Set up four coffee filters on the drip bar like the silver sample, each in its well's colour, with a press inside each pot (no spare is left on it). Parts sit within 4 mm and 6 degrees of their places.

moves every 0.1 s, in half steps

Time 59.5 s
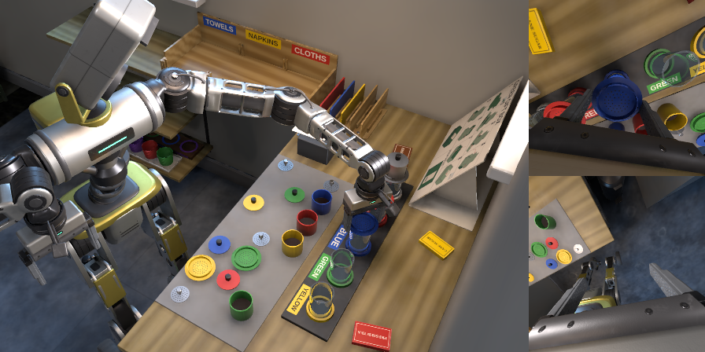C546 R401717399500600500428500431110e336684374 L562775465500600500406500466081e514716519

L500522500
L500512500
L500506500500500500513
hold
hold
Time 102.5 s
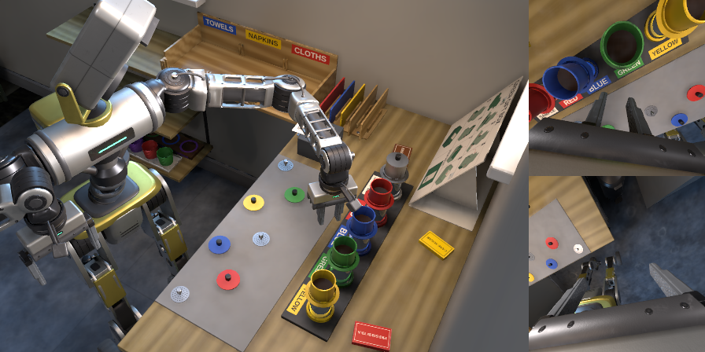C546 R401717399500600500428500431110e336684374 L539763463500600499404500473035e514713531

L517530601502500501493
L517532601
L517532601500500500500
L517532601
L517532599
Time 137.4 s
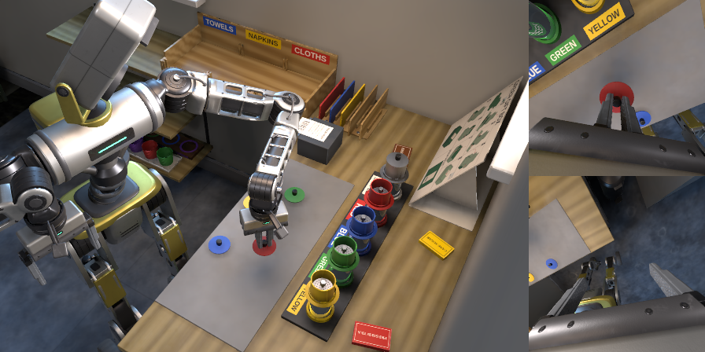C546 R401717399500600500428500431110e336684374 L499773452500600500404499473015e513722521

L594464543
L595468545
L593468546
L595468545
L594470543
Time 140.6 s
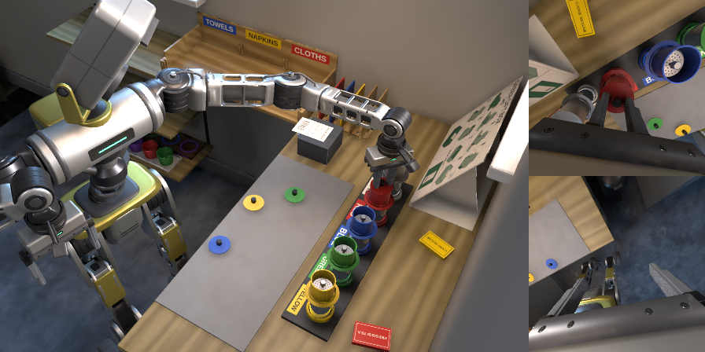C546 R401717399500600500428500431110e336684374 L577761490500600500404500473029e515709526

L493462498
L474458495
L450466492500500500504
L423482487
L403498483
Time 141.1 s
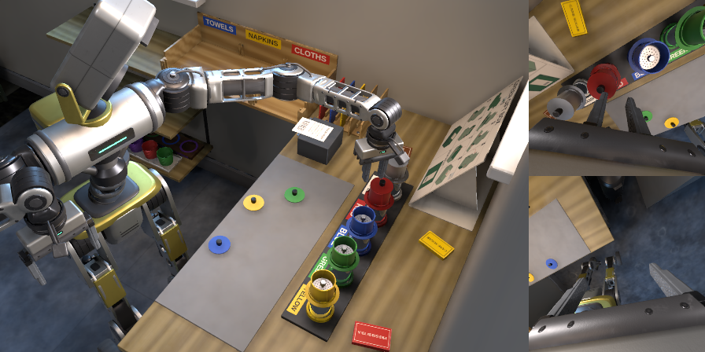C546 R401717399500600500428500431110e336684374 L567752487500600500404500473033e513707535

L392512482
L390518480
L392524480e487498539
L394528479
L396530481
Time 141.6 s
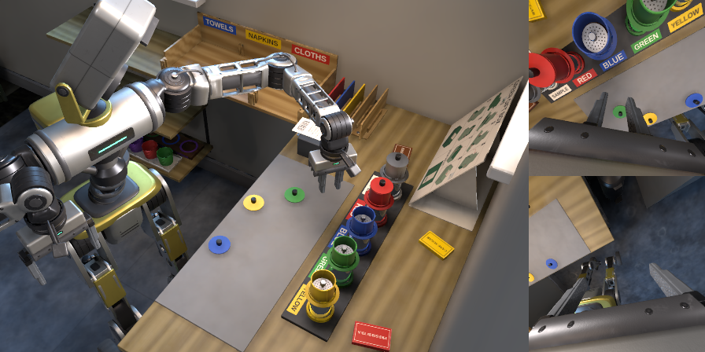C546 R401717399500600500428500431110e336684374 L538757482501600500404501473033e509708548

L394532481
L394534481
L396534481
L398534480
L398536480
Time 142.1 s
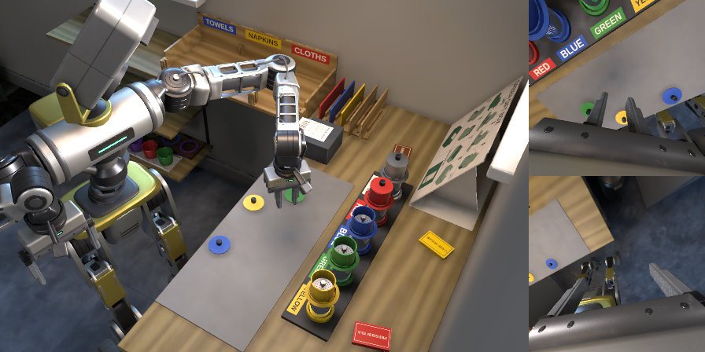C546 R401717399500600500428500431110e336684374 L509766476500600500404500473033e509712548

L396536481
L398536480e510526464
L399538482e509530452
L401540481e506540442
L403542481e502548435
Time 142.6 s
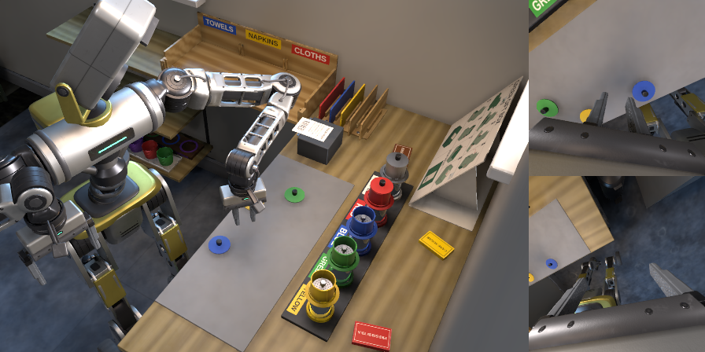C546 R401717399500600500428500431110e336684374 L481777471500600500404500473033e511720536

L408542484
L430540487
L456536492
L480526497
L496518499
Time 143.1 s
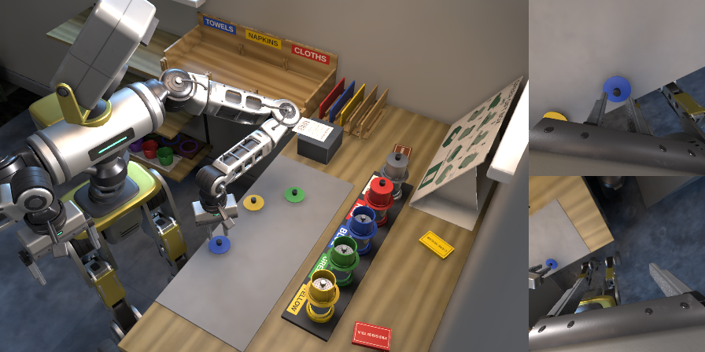C546 R401717399500600500428500431110e336684374 L465787468500600501404500473033e509731524

hold
L500502500
hold
hold
L500518500
L500534500
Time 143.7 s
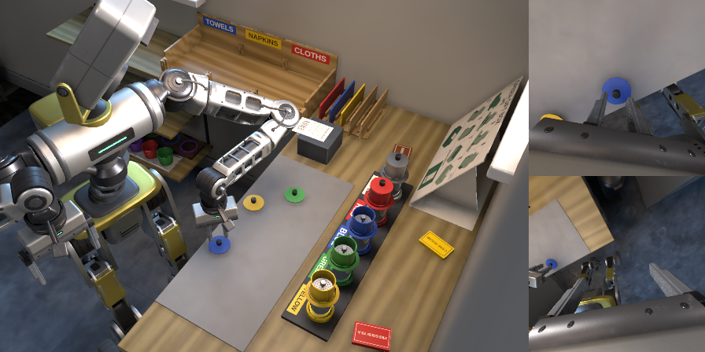C546 R400717399500600500428500431110e336684374 L465789468500600500404500473033e509732525

L500534500
L500526500500500500496
L500516500
L500508500
hold
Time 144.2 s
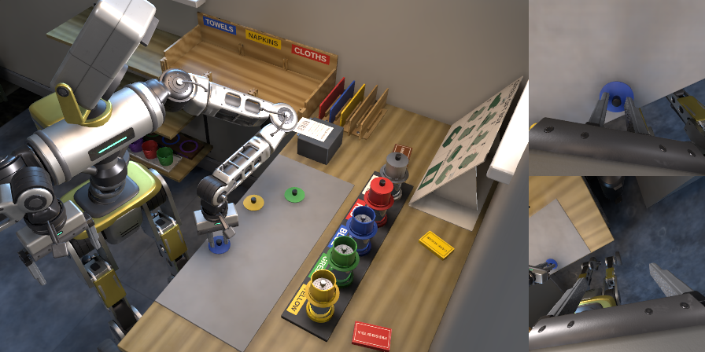C546 R401717399500600500428500431110e336684374 L465795468500600501404500473029e508734525

hold
L500500500500500500481
hold
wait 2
L500498500
L504484501
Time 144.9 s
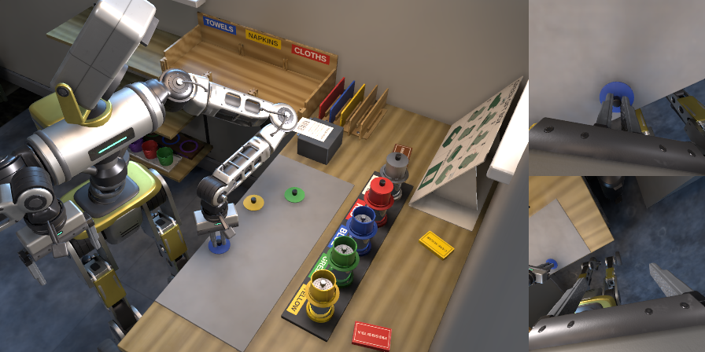C546 R401717399500600500428500431110e336684374 L465795468500600501404500473015e508734525

L516468499
L541456498
L568450497
L585450498
L591452496
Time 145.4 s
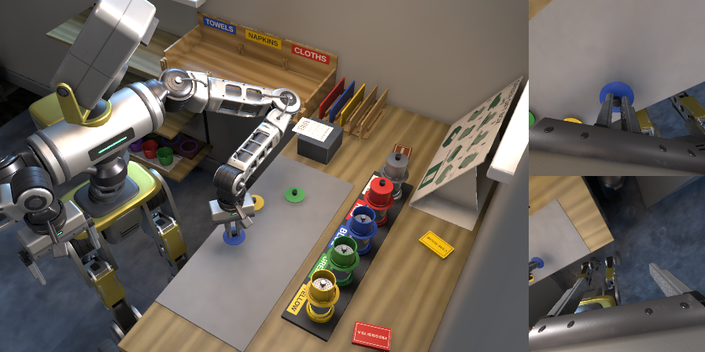C546 R401717399500600500428500431110e336684374 L479784467499600500404500473015e511725532

L593456496
L593460498499500498500
L595460497
L595460497
L595460497e504472505
